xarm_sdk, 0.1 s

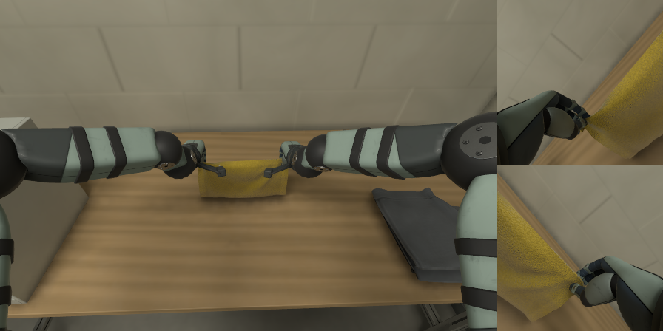R 658 -107 180, 30 3 -95, 95 4 30, 0, tips 15 38 101, 19 50 105, 4 49 105, -11 44 102. L 646 138 195, 32 1 -95, -95 -4 -32, 0, tips 10 -42 101, 19 -45 105, 1 -47 106, -11 -40 103. Base. Head 0 43. Camera 139 0 661, 73 0 -69, 0 -100 0
right.set_servo_cartesian([658.0, -107.2, 180.2, 162.4, -1.1, 93.0])
right.set_gripper_position(0)
right.move_thumb(15.5, 37.6, 101.4)
right.move_index(19.0, 49.6, 104.7)
right.move_middle(3.6, 49.3, 105.1)
right.move_ring(-10.5, 44.2, 102.3)
left.set_servo_cartesian([645.7, 138.5, 195.2, -161.6, 0.0, -87.8])
left.set_gripper_position(0)
left.move_thumb(10.0, -41.9, 100.5)
left.move_index(18.5, -45.4, 104.9)
left.move_middle(0.9, -47.0, 105.5)
left.move_ring(-10.5, -40.2, 102.5)
base.move(0.0, 0.0, 0.0)
head.move(0.1, 43.1)

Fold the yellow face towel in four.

right.set_servo_cartesian([639.6, -108.1, 163.2, 164.9, -0.7, 93.0])
right.move_thumb(17.3, 64.4, 84.3)
right.move_index(16.7, 29.6, 95.4)
right.move_middle(4.0, 39.2, 99.5)
right.move_ring(-10.5, 44.1, 102.3)
left.set_servo_cartesian([627.4, 138.6, 178.2, -164.1, 0.1, -87.8])
left.move_thumb(17.5, -66.9, 83.8)
left.move_index(15.7, -25.7, 94.2)
left.move_middle(4.1, -34.4, 98.9)
base.move(0.1, 0.0, 0.0)
